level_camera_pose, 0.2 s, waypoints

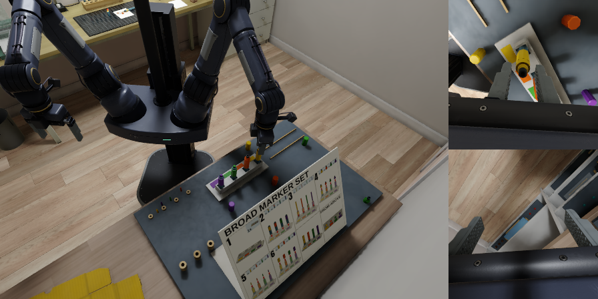R -517 649 564, 0 100 0, 100 0 -9, 110. L 142 746 600, 0 100 1, 5 1 -100, 31. Base. Camera 1726, 1 78 62, 100 -2 0
R371662391500600500600500491110 L536686400500600501505501400031 B500500500

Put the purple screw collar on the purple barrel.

L541681398497600499519500402031
